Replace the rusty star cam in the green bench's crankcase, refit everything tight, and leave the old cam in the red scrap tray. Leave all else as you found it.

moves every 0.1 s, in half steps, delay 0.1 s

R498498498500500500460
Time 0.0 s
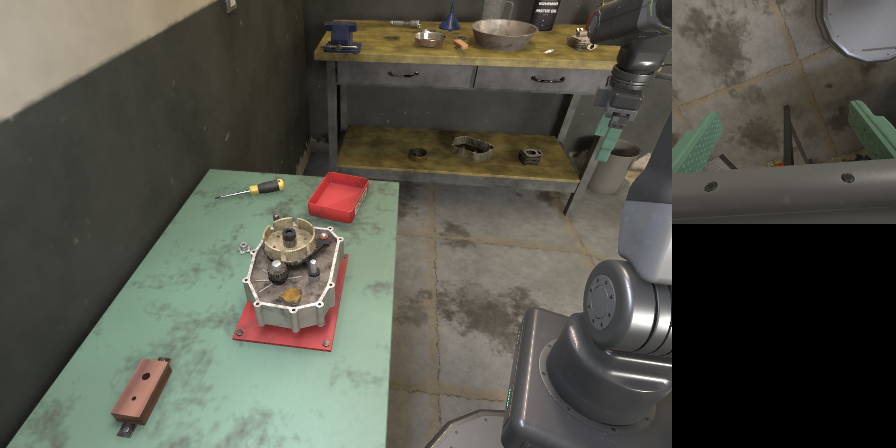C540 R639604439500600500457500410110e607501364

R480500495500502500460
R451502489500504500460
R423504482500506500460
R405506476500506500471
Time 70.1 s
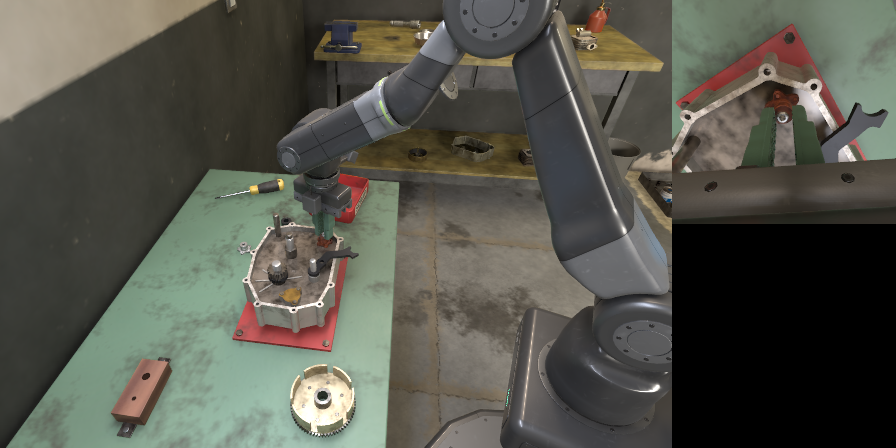C540 R492639412500600500569500427014e544519365

R500500498500604500500
R502500498500602500500
R502498498500602500500
R502498500500602500500
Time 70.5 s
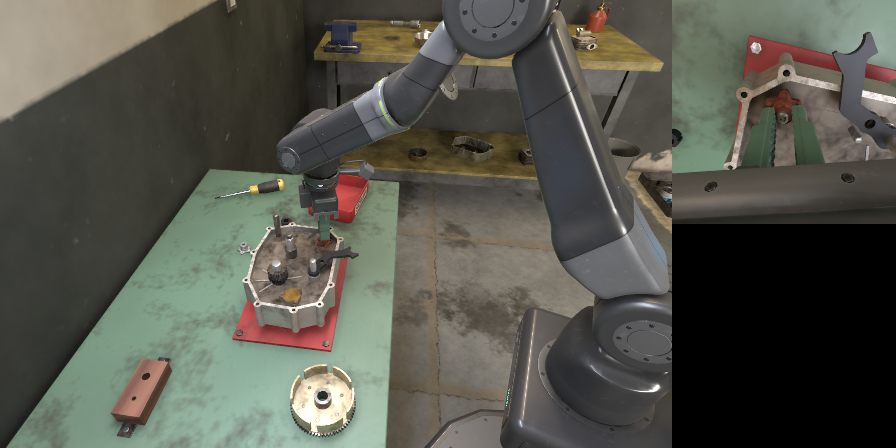C540 R492639412500600500496500400014e544519365

R502498500500602500500
R502500498500604500500
R500498498500604500500
R500498498500602500500
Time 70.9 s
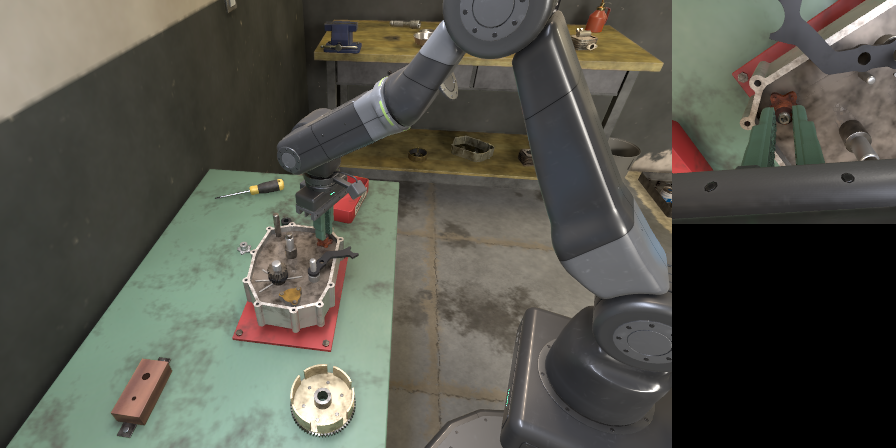C540 R492639412500600500426500433014e543519365

R502498500500602500500
R502500500500604500500
R502500498500604500500
R502498498500602500500
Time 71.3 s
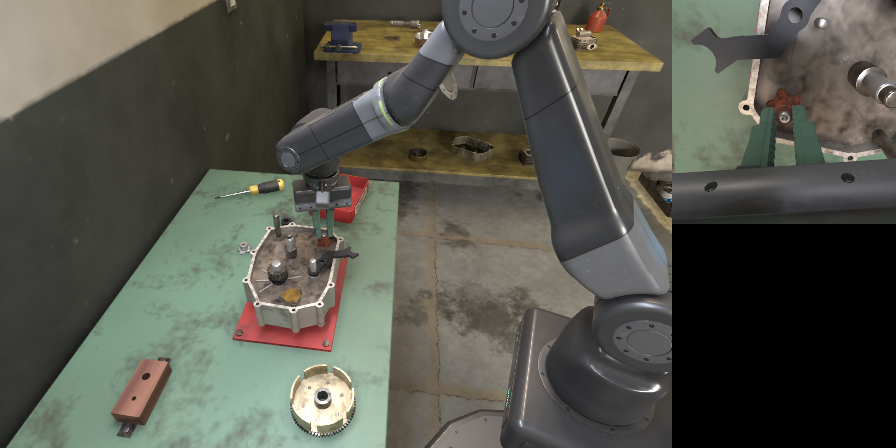C540 R492640412500600500400500505014e543519365

R502498498500602500500
R500498500500604500500
R500498500500604500500
R502498498502602500500
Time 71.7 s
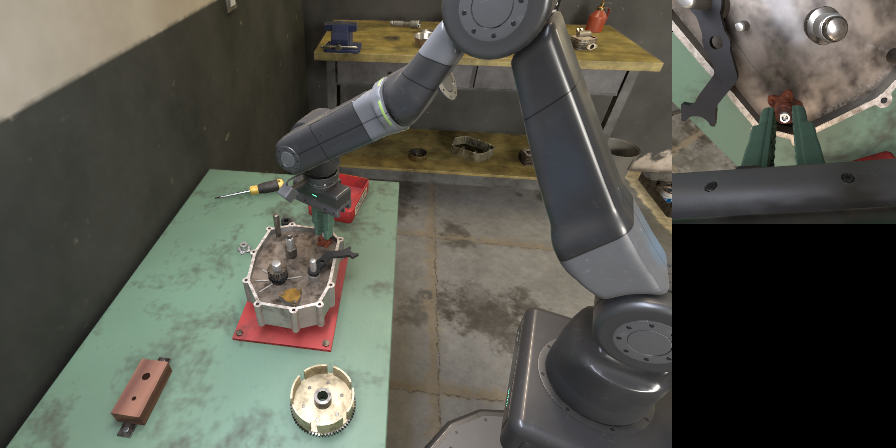C540 R492639412500600500434501575014e543519365

R502500498502602500500
R502500498500604500500
R502500500500604500500
R500500500500596500500
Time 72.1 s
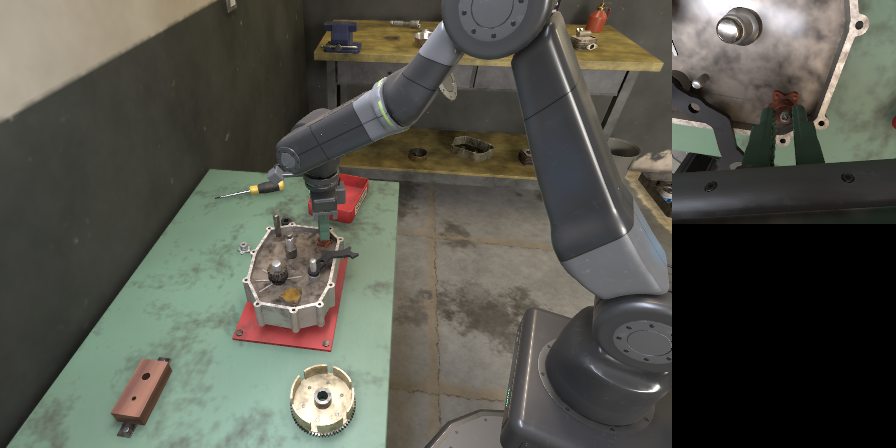C540 R492640412500600500507500600014e543519365

R500500498500558500500
R502500498502520500500
hold
R502498498500500502486
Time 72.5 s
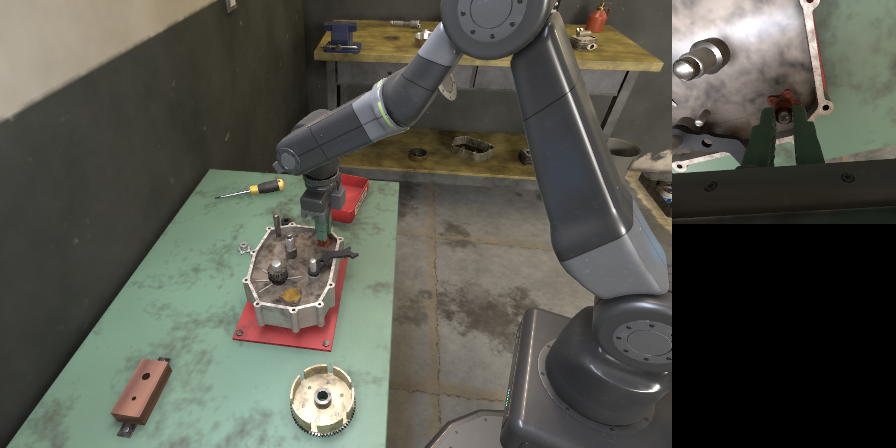C540 R492640412500600500533500594014e543519365

hold
R502498500500498500500
hold
hold
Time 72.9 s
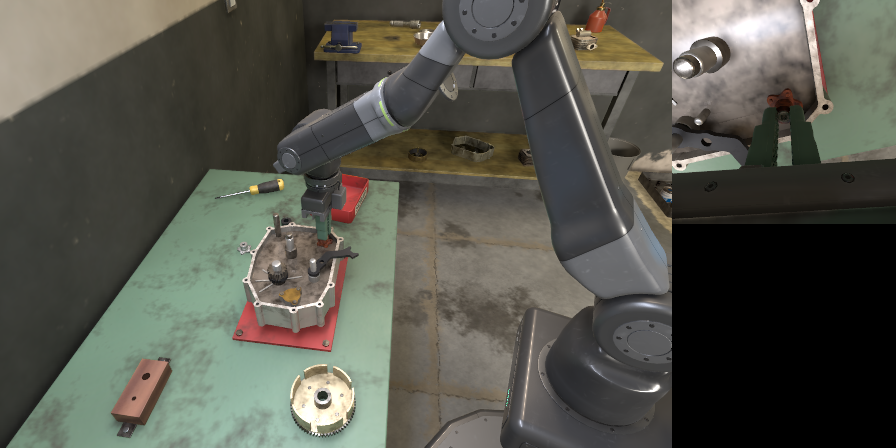C540 R493640412500600500532500595009e543519365

hold
R500498498500494500500
R500498498500456500500
R500498498500416500500
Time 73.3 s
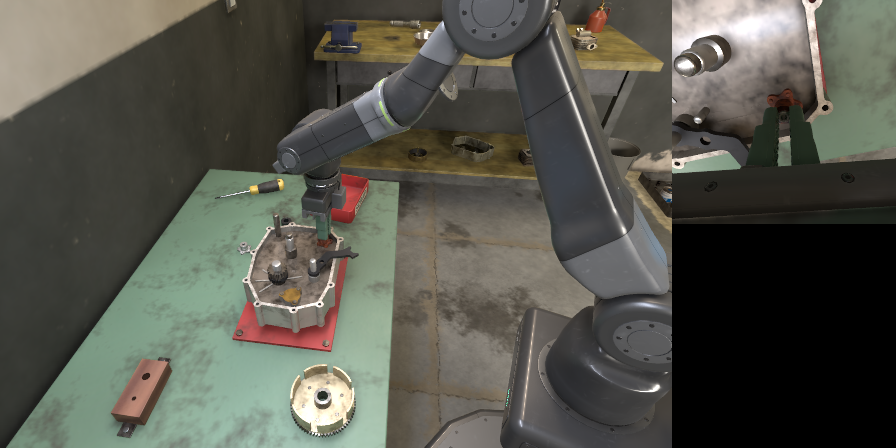C540 R493640412500600500509500600009e543519365

R500498498500400500500
R500498498500398500500
R500498498500396500500
R500498498500396500500
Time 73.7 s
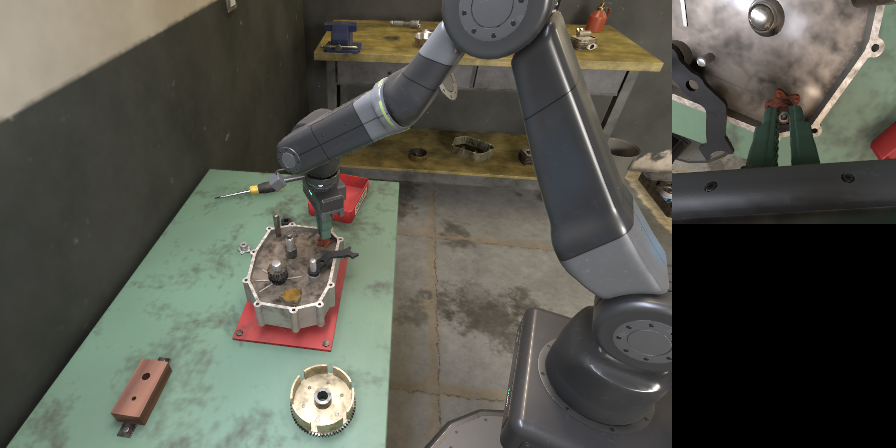C540 R492640412500600500444500583009e543519365

R500498496500396500500
R500498496500396500500
R502498496500396500500
R502498496500396500500
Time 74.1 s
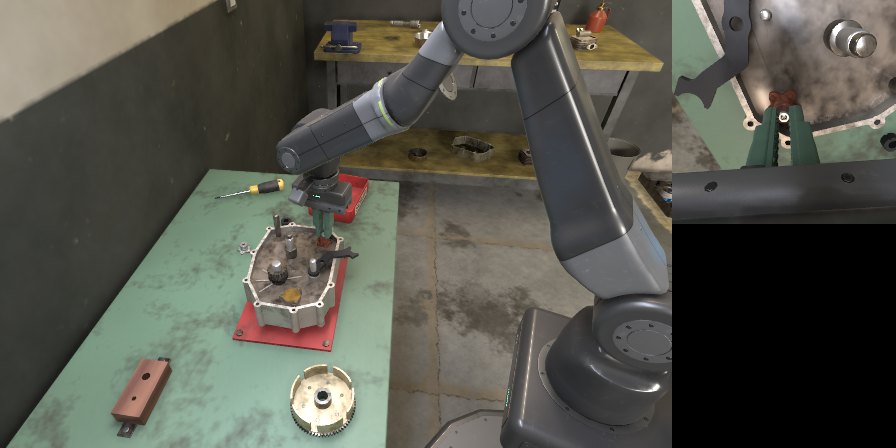C540 R492640412500600500402500518009e543519365

R502498496500396500500
R502498496500396500500
R502498494498396500500
R504498496498396500500
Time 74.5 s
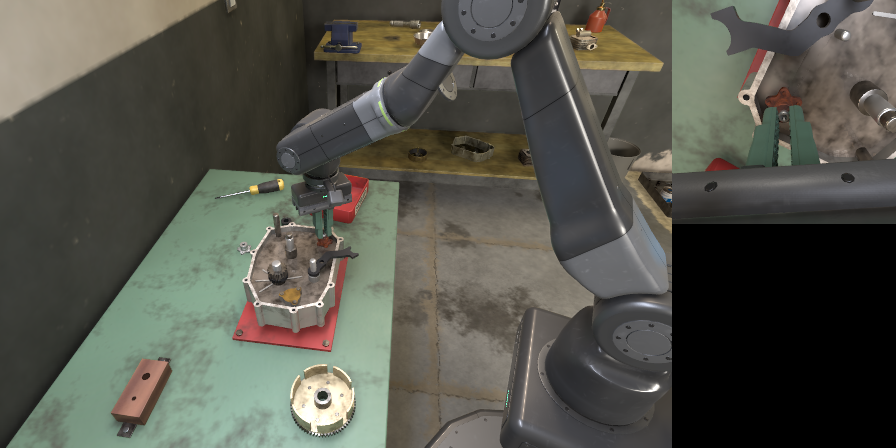C540 R492640412500600500418500443009e543519365

R504498496500396500500
R504498496500396498500
R504498496500396498500
R504498496500398498500
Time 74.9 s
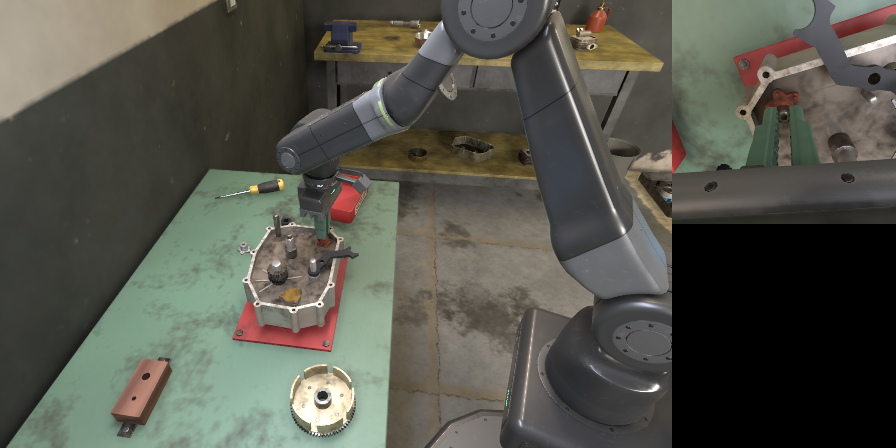C540 R492640412499600500484500401009e543519365

R504498496500398498500
R504498498500396498500
R504498498500396500500
R504498498500396500500
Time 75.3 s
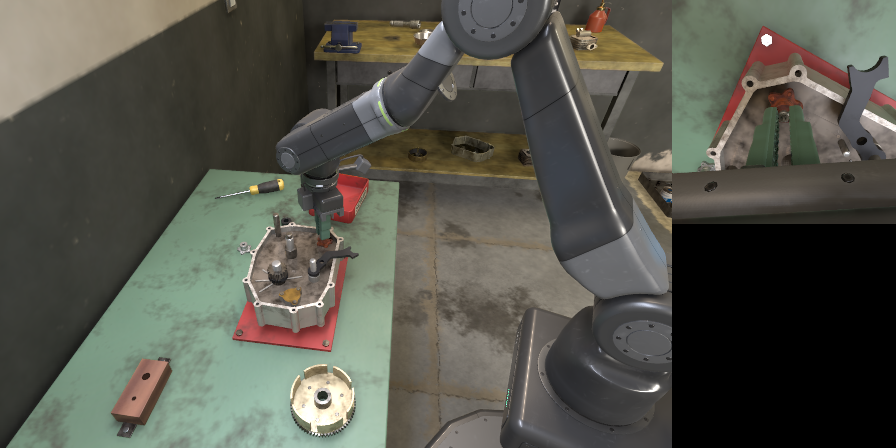C540 R492640412499600500559500419009e543519365

R504498498500396498500
R504498500500396500500
R504498500500396500500
R504498500502398500500
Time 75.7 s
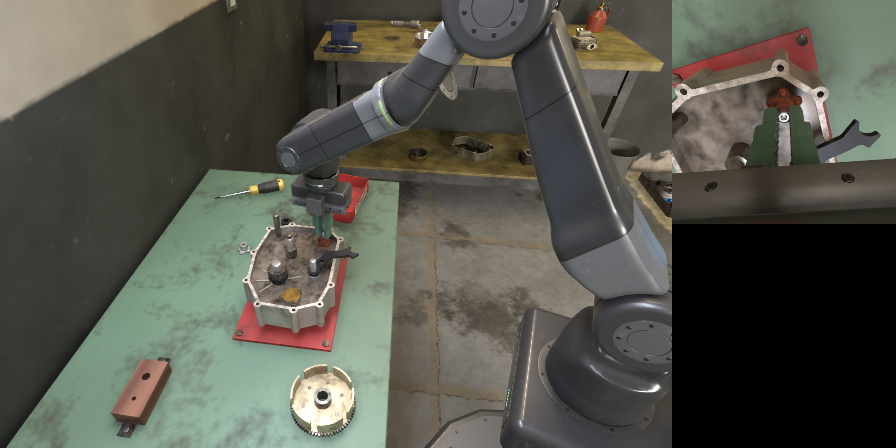C540 R492640411500600500599500485009e543519365

R502498500502398500500
R502498500500396500500
R502498500500396500500
R502498500502404500500
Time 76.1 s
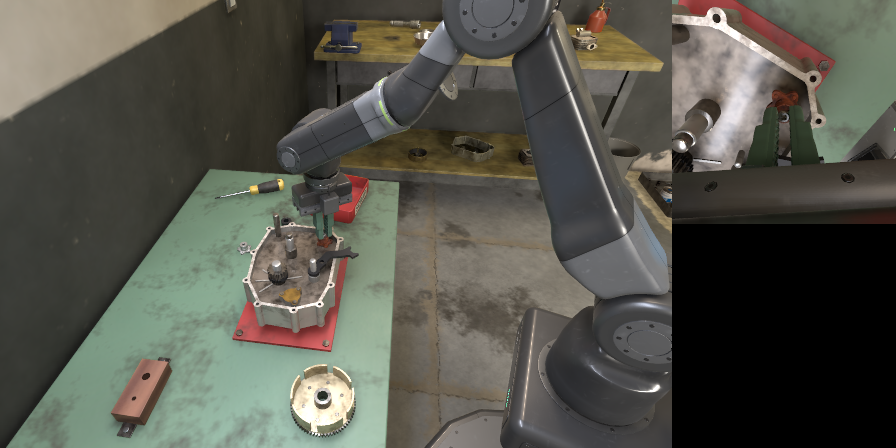C540 R492640412500600500574500567009e543519365

R502498500500442500500
R500498500500480500500
hold
hold
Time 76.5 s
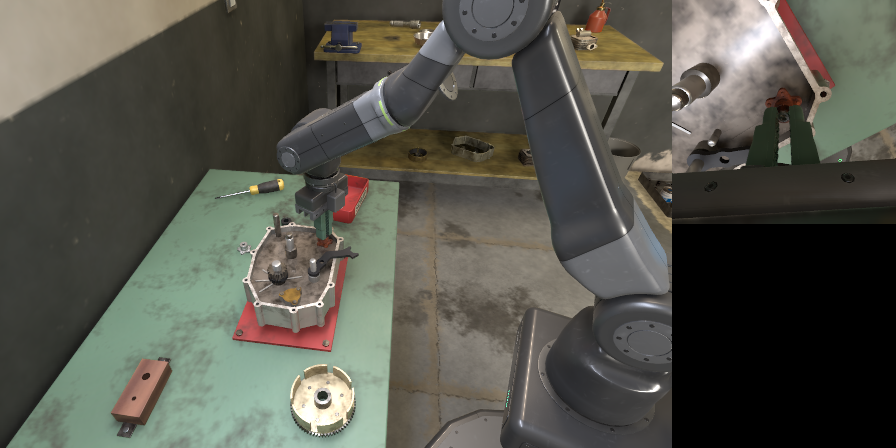C540 R492640412500600500561500579009e543519365

R500498500500500500510
R500498500502500500505
R500498500502502500500
hold
hold
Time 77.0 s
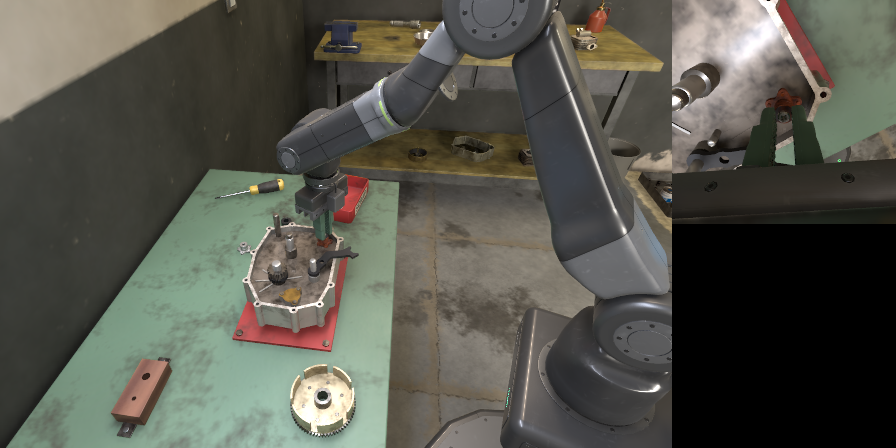C540 R492640412500600500561500579014e543519365

R502498498
R502498498500508500500
R502498498500544500500
R502500498500584500500
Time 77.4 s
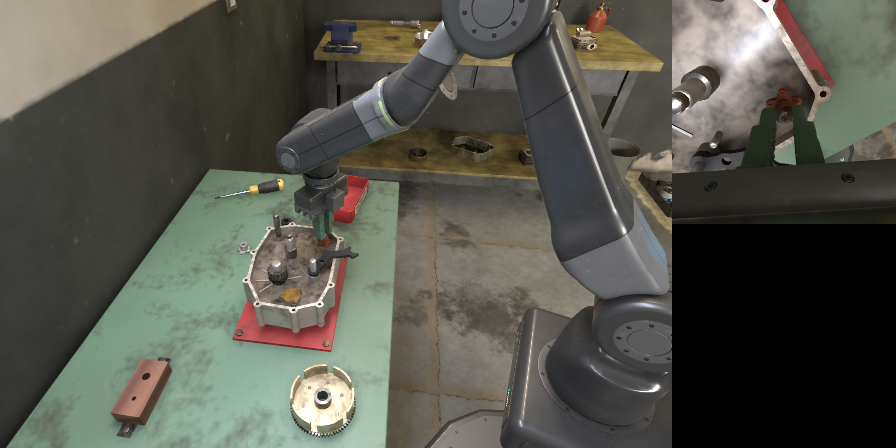C540 R492639412500600500572500569014e543519365

R502500498500600500500
R502498500500602500500
R502498500500604500500
R502498498500604500500
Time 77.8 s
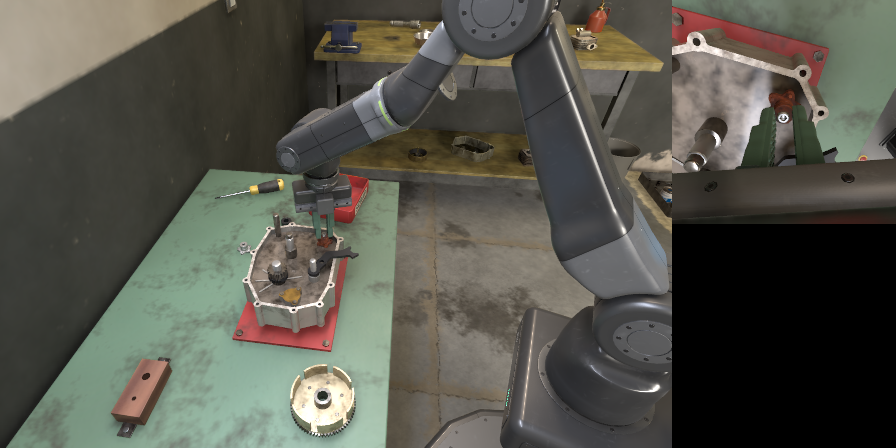C540 R492640412500600500600500498014e543519365

R502498498500604500500
R500498498502602500500
R500500500502602500500
R502500498500604500500
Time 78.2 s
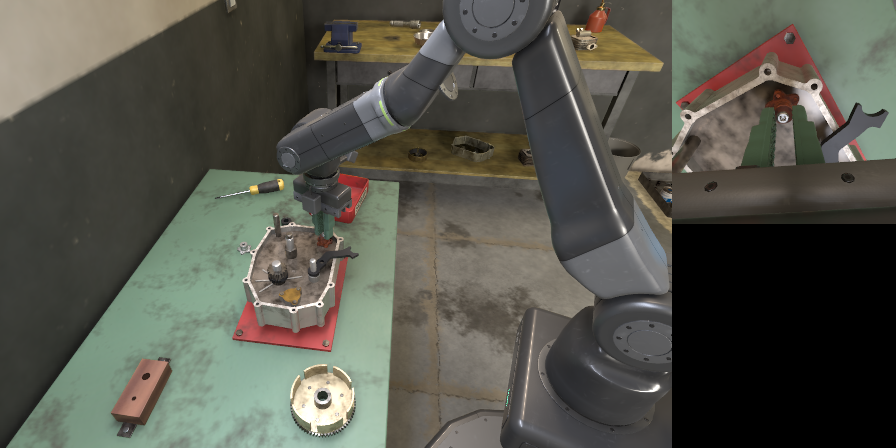C540 R492640412500600500561500421014e543519365

R502498500500604500500
R502498500500604500500
R502498498500604500500
R502498498500602500500
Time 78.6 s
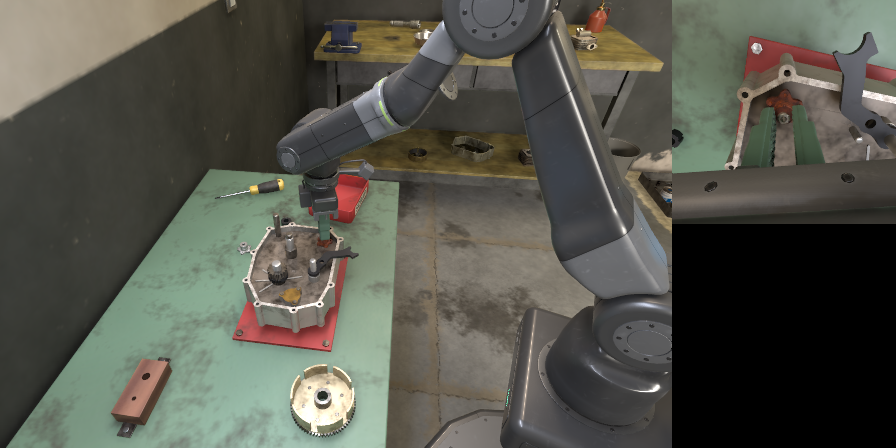C540 R492640412500600500496500400014e543519365

R500498498500602500500
R500500498500604500500
R502500500500604500500
R502498500500604500500
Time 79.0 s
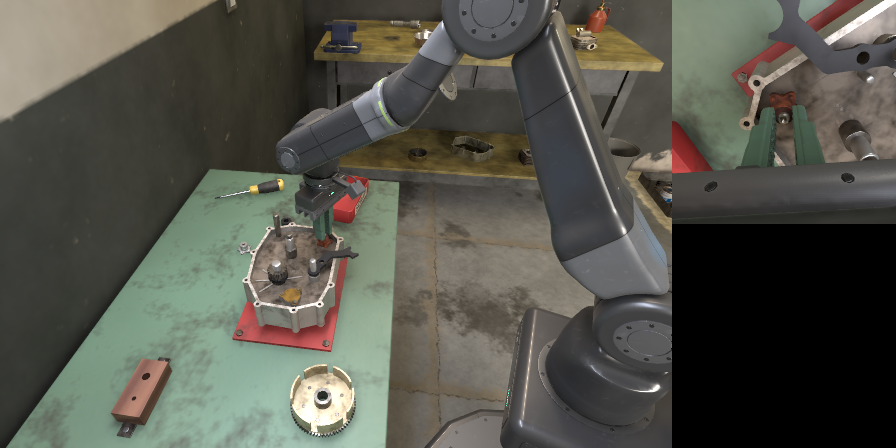C540 R492640412500600500420500441014e543519365

R502498498500604500500
R500498498500602500500
R500498498502602500500
R502498500502604500500
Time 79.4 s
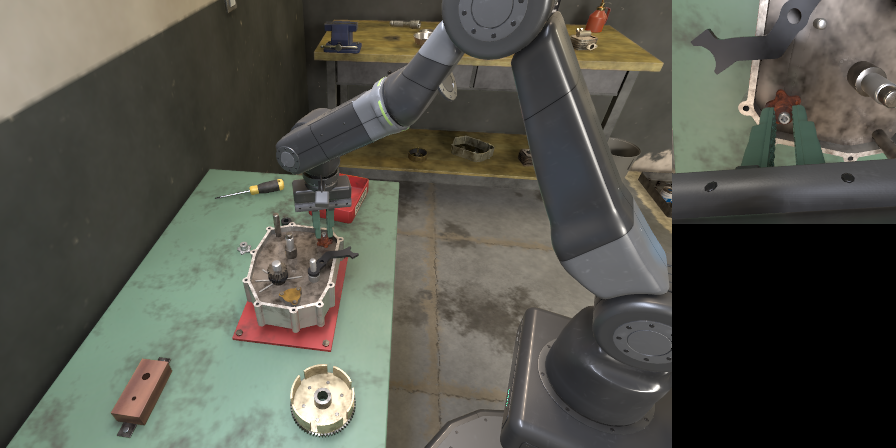C540 R492640412501600500400501506014e543519365

R502498498500604502500
R502500500500604502500
R502500500500604500500
R502498498500602500500
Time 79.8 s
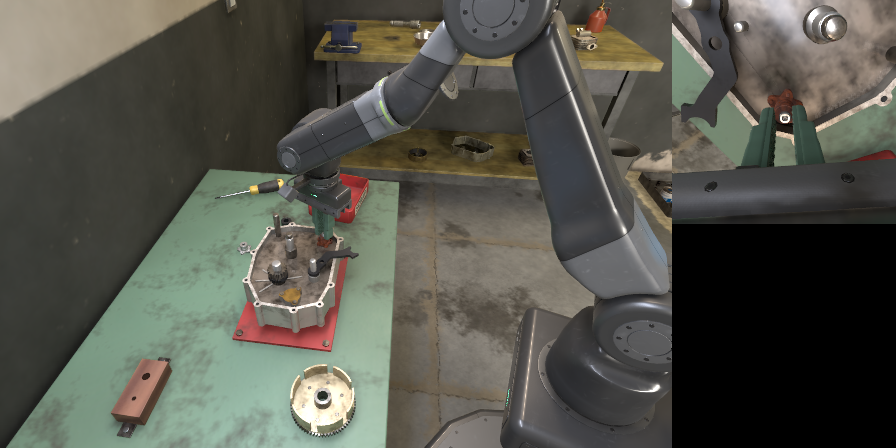C540 R492640412500600500442500582014e543519365

R500498498500602500500
R500498498500604500500
R502500498500604500500
R502500498500596500500
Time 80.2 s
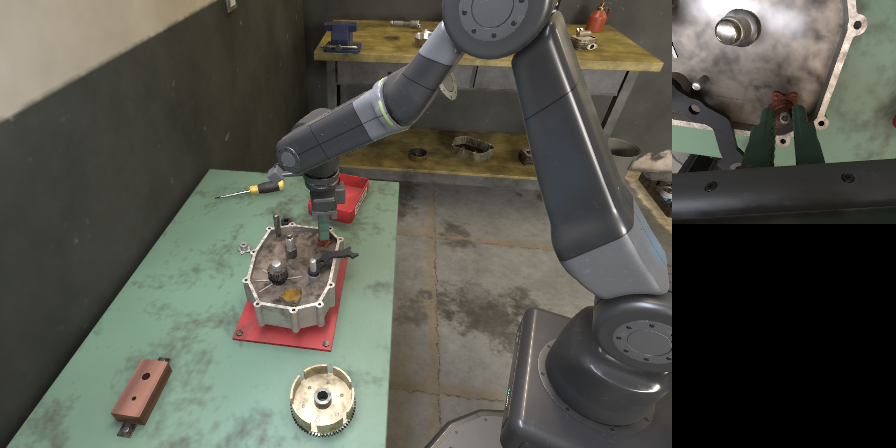C540 R492640412500600500508500600014e543519365

R502498500500560500500
hold
hold
R500498498502500500486
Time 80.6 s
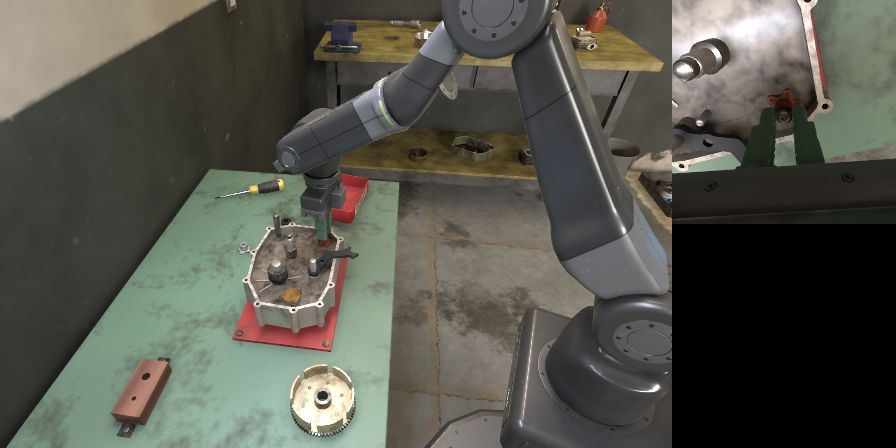C540 R492640412500600500534500594014e543519365

hold
R502500498
hold
hold
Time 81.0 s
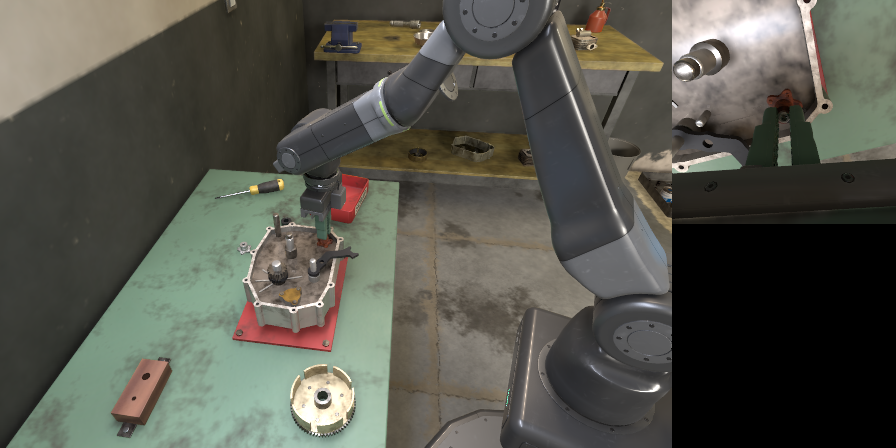C540 R492640412500600501534499594009e543519365

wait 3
R502500498498456500500
R502498498498412500500
R502498498500398500500
R502498498500396500500
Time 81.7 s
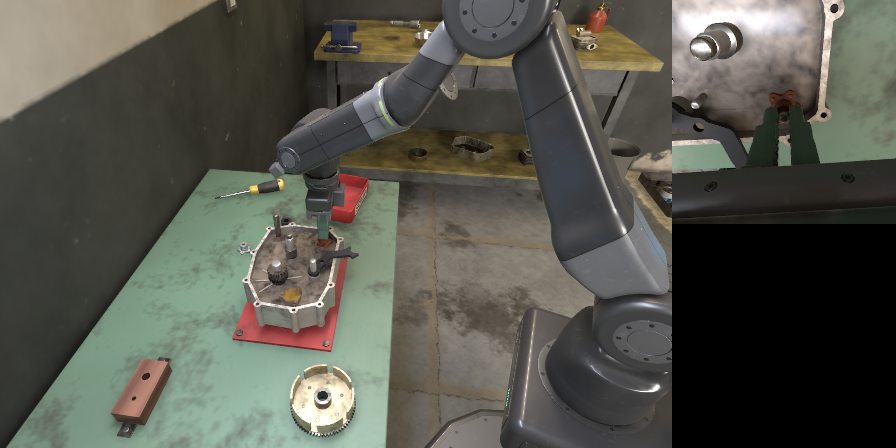C540 R492640412500600500492500600009e544519365

R502498498498396500500
R502498498500398500500
R502498498500398500500
R502498496500396500500
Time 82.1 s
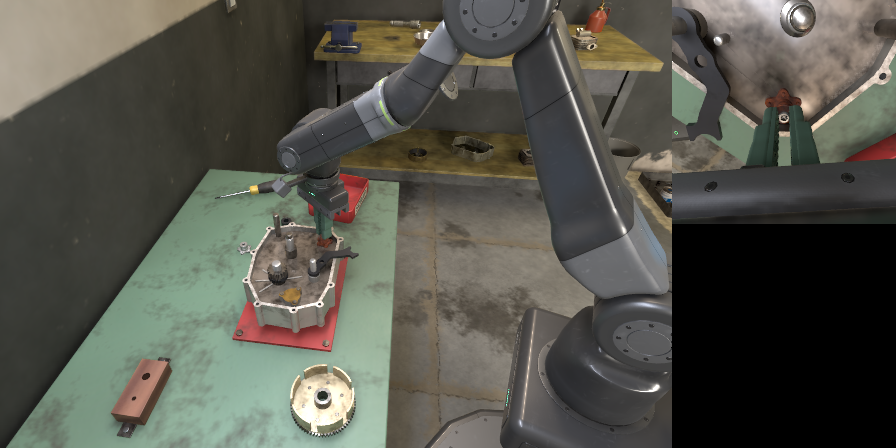C540 R492639412500600500423500564009e544519365

R502498496500396500500
R502496496500398498500
R502496496500398498500
R502496496500396500500
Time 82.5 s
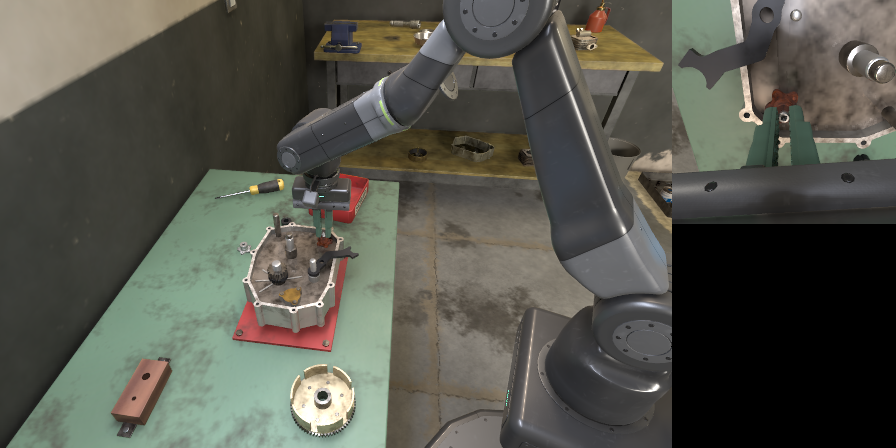C540 R492639412500600501400500490009e544519365

R502496496498396500500
R502496496500396498500
R504496496500398498500
R504496496500398498500
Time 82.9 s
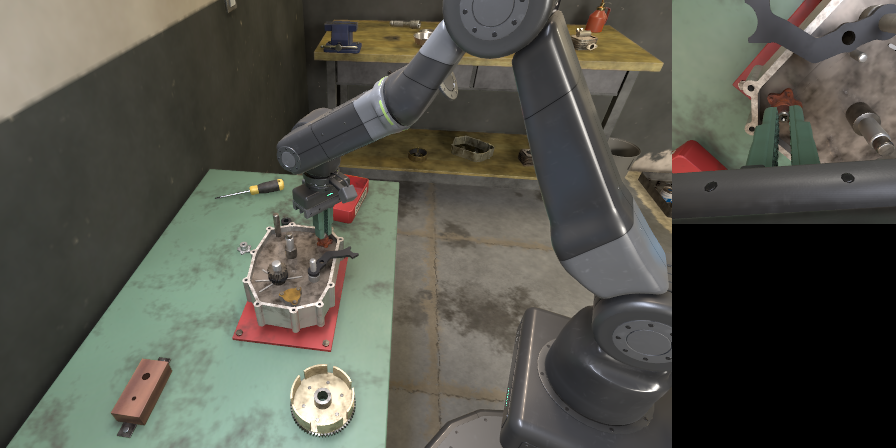C540 R492639412499600500445500416009e544519365

R504496498500396498500
R504496498500396498500
R504494498500398498500
R504494498500398500500
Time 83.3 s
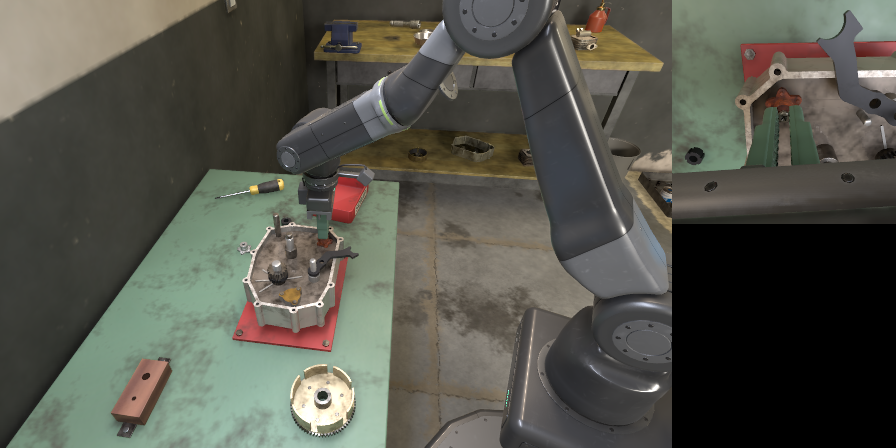C540 R492639412500600500512500401009e544519365

R504494498500396500500
R504494498500396498500
R504494498500398500500
R504494498500398500500
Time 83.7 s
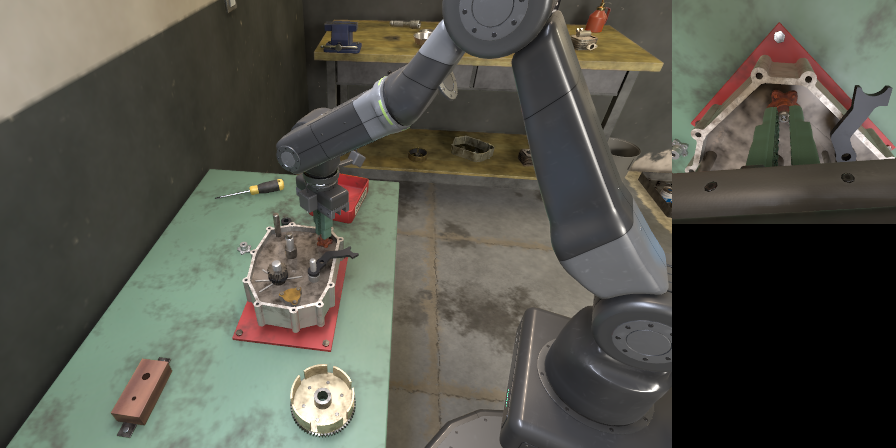C540 R492639412500600500585500447009e544519365

R502494498502396500500
R502494498502396500500
R502492498500398500500
R502492498500398500500
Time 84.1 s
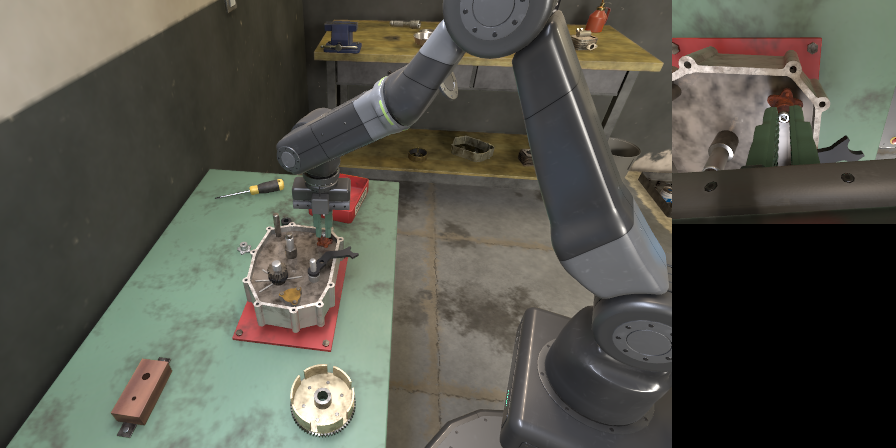C540 R492639412500600500599500513009e544519365

R502492498500396500500
R502492498500404500500
R502492498500440500500
hold
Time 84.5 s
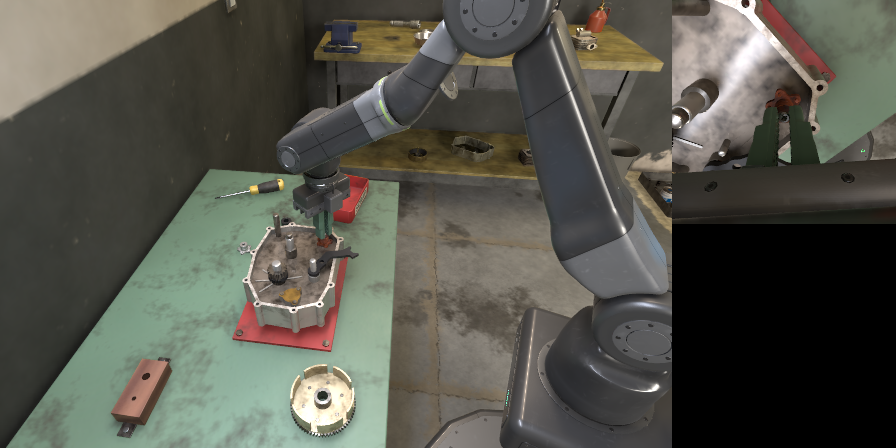C540 R492639412500600500566500576009e544519365

hold
hold
R502492498500500500510
R502492498500500500505
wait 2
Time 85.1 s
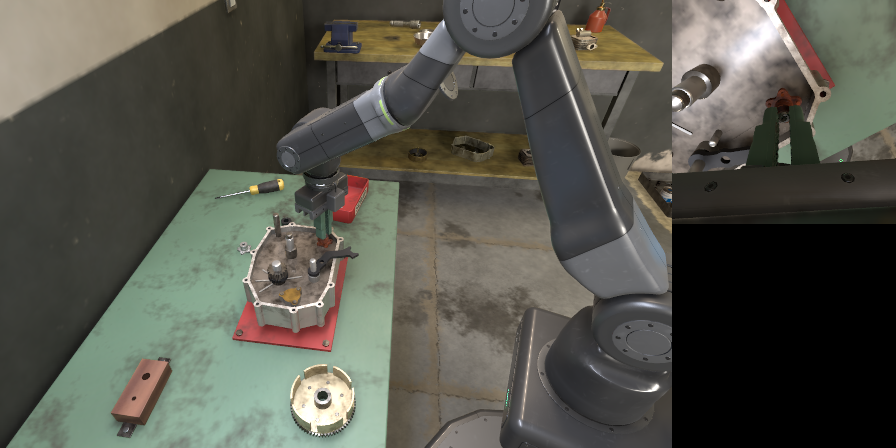C540 R492639412500600500562500578010e544519365

hold
hold
hold
hold
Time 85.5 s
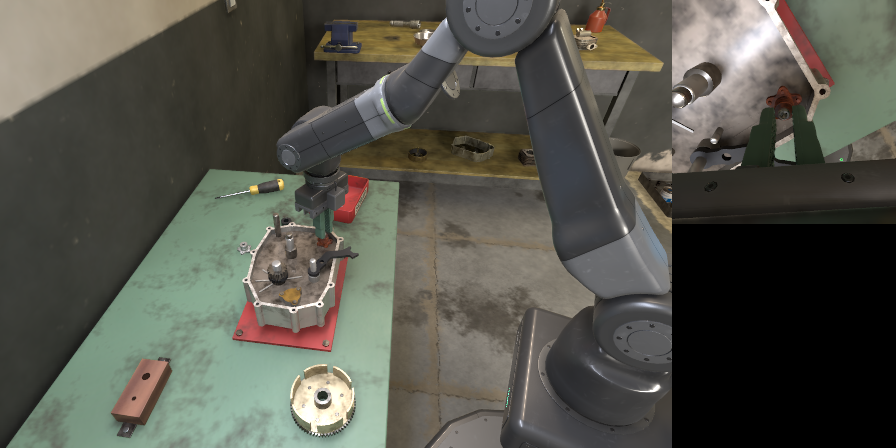C540 R492638412500600500562500578014e544519365

R502500500500524500500
R502502500500566500500
R500502498500594500500
R500502498500602500500
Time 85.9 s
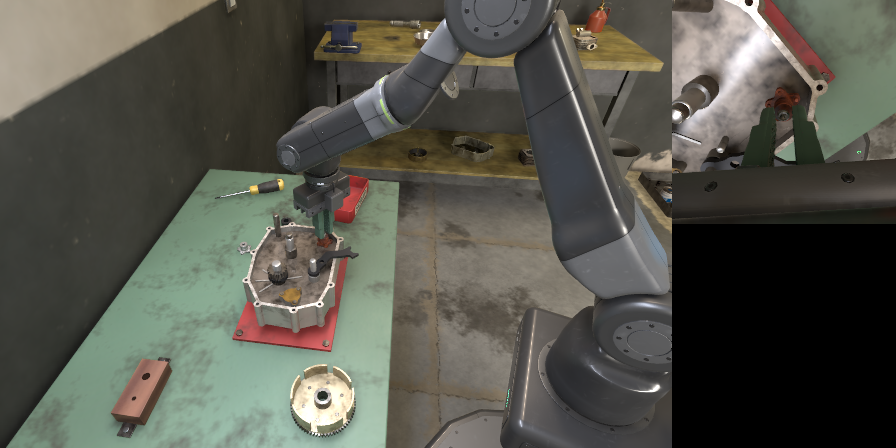C540 R492639412500600500589500545014e544519365

R502500498500604500500
R502498500500604500500
R502498500500602500500
R502500498500602500500
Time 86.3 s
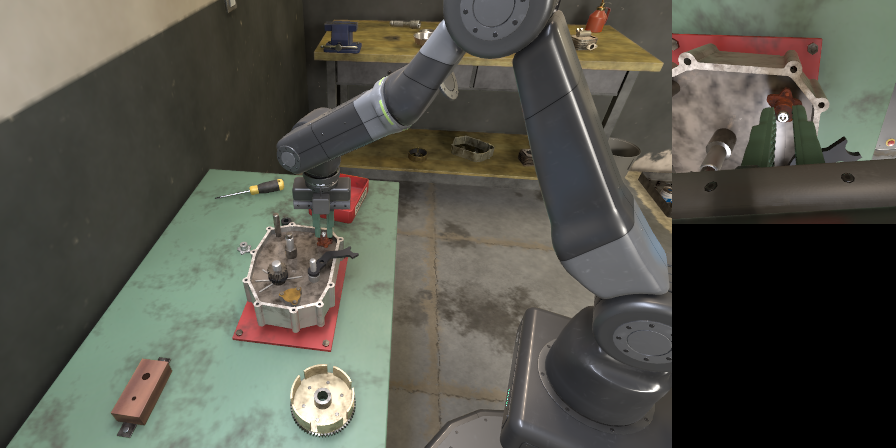C540 R492639412500600500597500477014e544519365

R502500498500604500500
R500498498500604500500
R500498500500602500500
R502498500500602498500
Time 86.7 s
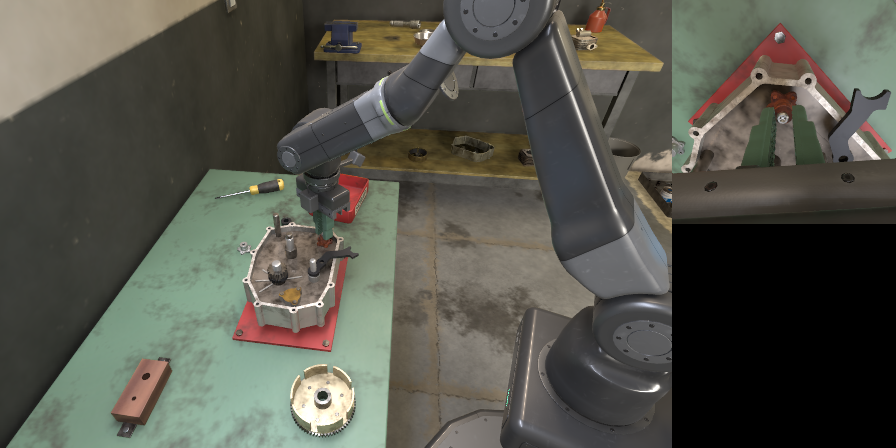C540 R492639412500600500552500415014e544519365

R502498498500604498500
R502498498500604500500
R502498498500602500500
R502498500500602500500
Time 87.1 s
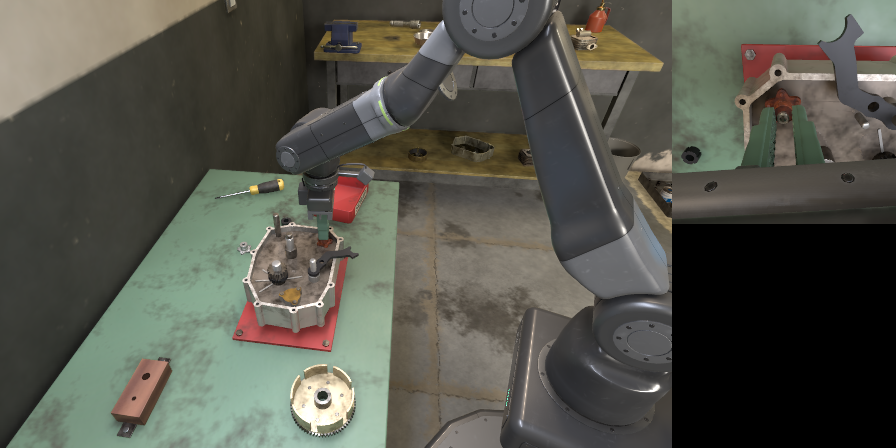C540 R492639412500600500476500403014e544519365

R500498500502604500500
R500498498502604500500
R502500498500602500500
R502500500500602502500
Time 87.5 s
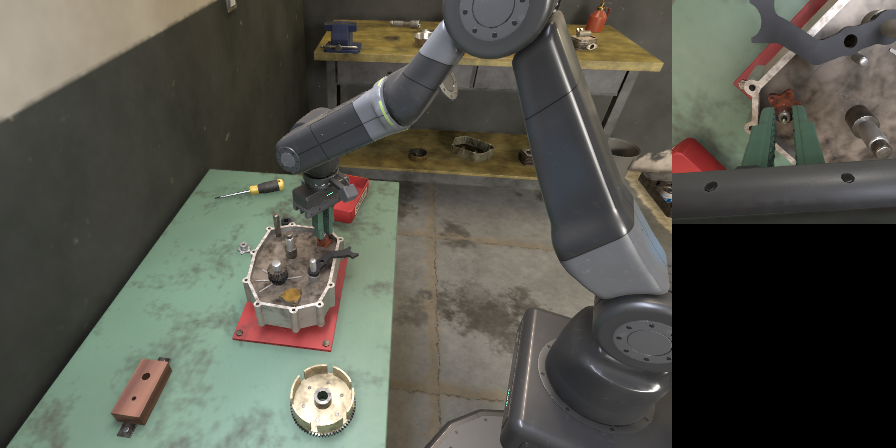C540 R492639412501600500409501458014e543519365

R502498500500604502500
R502498498500604500500
R502498498500604500500
R500498498500602500500
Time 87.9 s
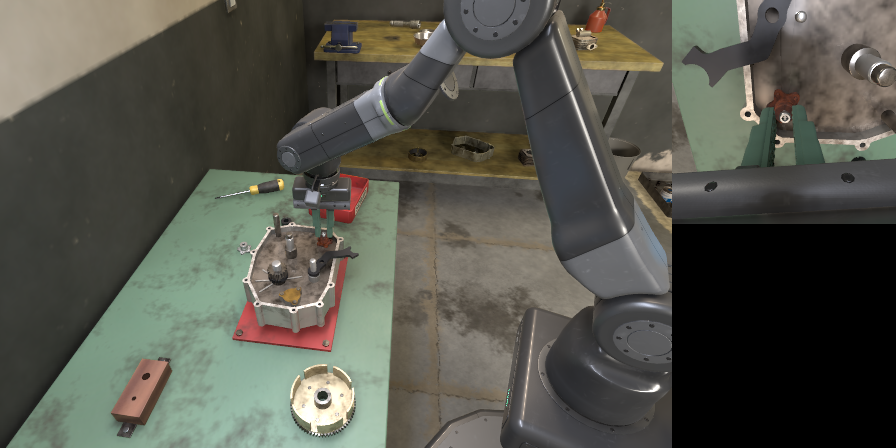C540 R492639412500600500406500535014e544519365

R500498498500602500500
R502500498500604500500
R502500500500604500500
R502498500500602500500
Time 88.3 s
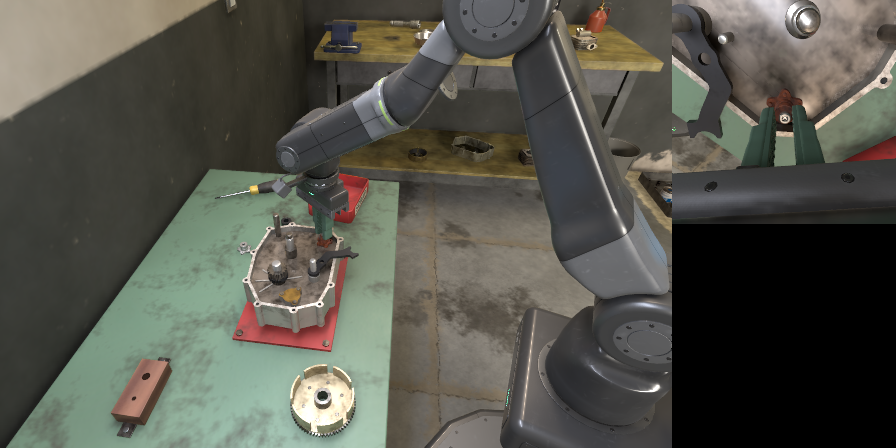C540 R492639412500600500460500591014e543519365

R502498498502602500500
R502498498502604500500
R500498498500580500500
R500498500500536500500
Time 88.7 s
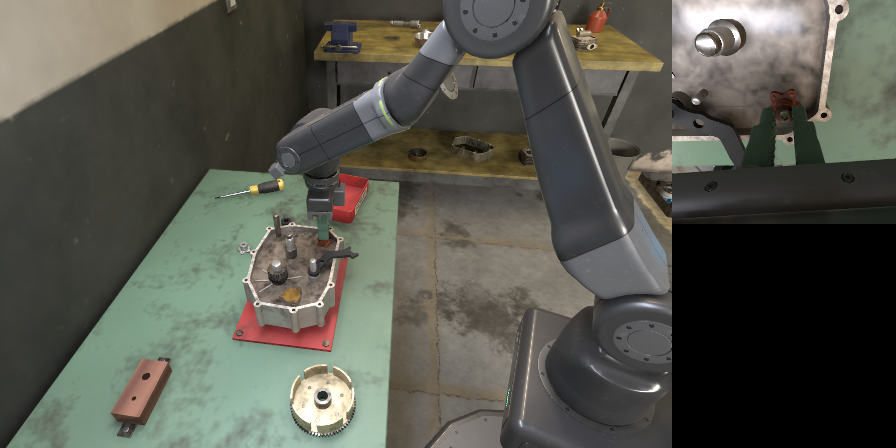C540 R492639412500600500525500597014e543519365

R502498500500508500500
hold
R502500498500500502486
hold
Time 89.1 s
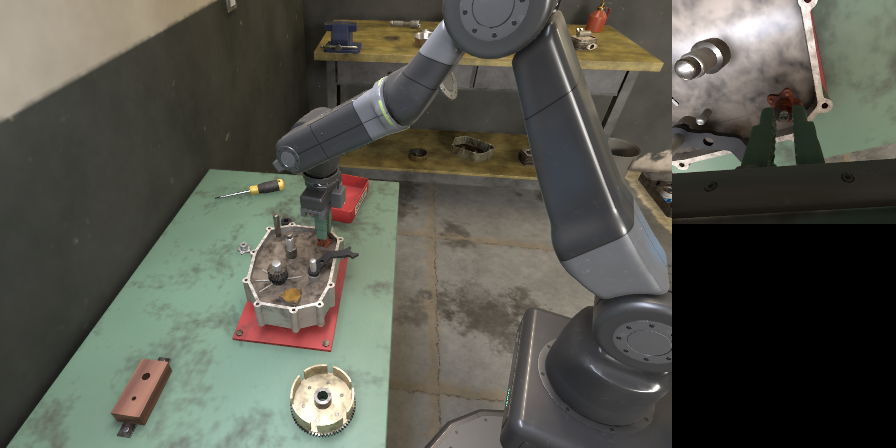C540 R492639412500600500534500594014e544519365

hold
hold
hold
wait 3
R500498498500456500500
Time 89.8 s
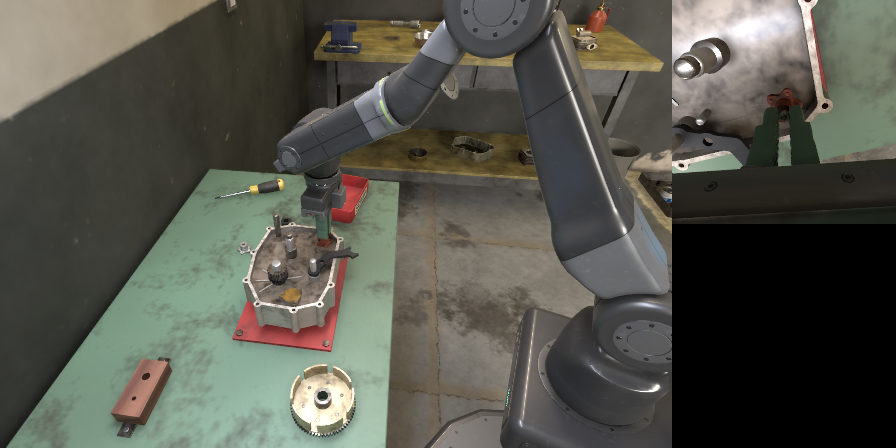C540 R492639412500600500534500594009e544519365

R500496498500412500500
R500496498500398500500
R500496498500396500500
R500496498500396500500
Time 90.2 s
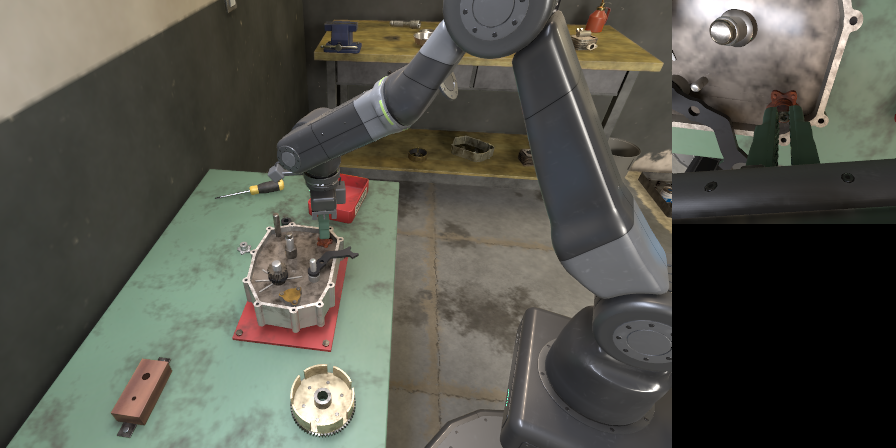C540 R492639412500600500472500596009e544519365

R500496498500396500500
R500496496500396502500
R500496496500396502500
R502496496500396500500
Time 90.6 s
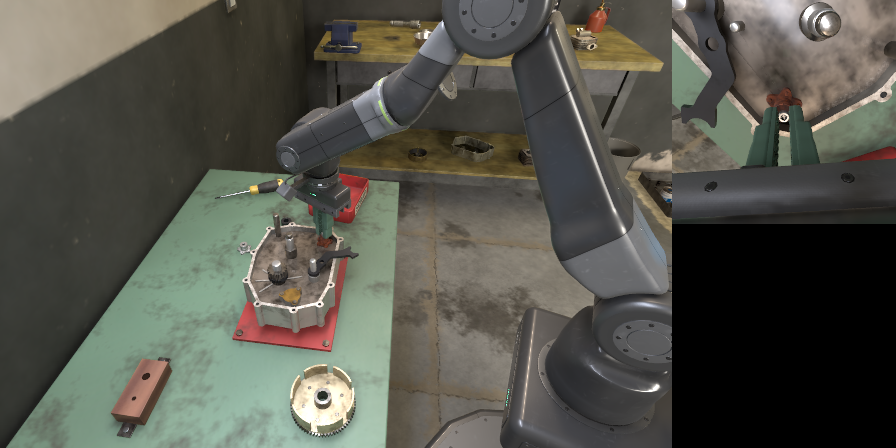C540 R492639412500600500408500538009e543519365

R502494496500396500500
R502494496500396500500
R502494496500396500500
R502494496498398500500
